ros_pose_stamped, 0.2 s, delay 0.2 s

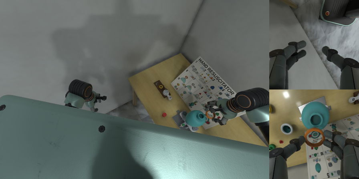R 327 -365 984, 0 0 -100, 92 40 0, 39, tips 0 -28 145, 12 28 147, -12 27 147. L 271 272 919, 0 1 -100, -99 -17 0, 34, tips 0 26 145, 12 -25 147, -12 -25 146. Base. Camera 109 5 1605, 41 9 -91, 20 -98 0
right_pose: {position: {x: 0.3274, y: -0.3650, z: 0.9837}, orientation: {x: -0.549, y: -0.836, z: -0.002, w: 0.002}}
right_gripper: {position: 0.0386}
right_thumb: {thumb_x: 0.0000, thumb_y: -0.0281, thumb_z: 0.1452}
right_index: {index_x: 0.0115, index_y: 0.0280, index_z: 0.1465}
right_middle: {middle_x: -0.0115, middle_y: 0.0273, middle_z: 0.1466}
left_pose: {position: {x: 0.2712, y: 0.2724, z: 0.9193}, orientation: {x: -0.765, y: 0.643, z: 0.000, w: 0.003}}
left_gripper: {position: 0.0344}
left_thumb: {thumb_x: 0.0000, thumb_y: 0.0262, thumb_z: 0.1452}
left_index: {index_x: 0.0115, index_y: -0.0253, index_z: 0.1470}
left_middle: {middle_x: -0.0115, middle_y: -0.0253, middle_z: 0.1465}
base: {forward: 0.0000, left: 0.0000, turn_left: 0.000}

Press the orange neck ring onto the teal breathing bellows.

right_pose: {position: {x: 0.3282, y: -0.3604, z: 0.9852}, orientation: {x: -0.549, y: -0.836, z: 0.000, w: 0.001}}
right_gripper: {position: 0.0237}
right_thumb: {thumb_x: 0.0000, thumb_y: -0.0179, thumb_z: 0.1424}
right_index: {index_x: 0.0115, index_y: 0.0199, index_z: 0.1447}
right_middle: {middle_x: -0.0115, middle_y: 0.0185, middle_z: 0.1446}
left_pose: {position: {x: 0.2718, y: 0.2767, z: 0.9178}, orientation: {x: -0.765, y: 0.643, z: 0.000, w: 0.002}}
left_gripper: {position: 0.0341}
left_thumb: {thumb_x: 0.0000, thumb_y: 0.0264, thumb_z: 0.1459}
left_index: {index_x: 0.0115, index_y: -0.0254, index_z: 0.1469}
left_middle: {middle_x: -0.0115, middle_y: -0.0254, middle_z: 0.1464}
base: {forward: 0.0002, left: 0.0006, turn_left: 0.000}
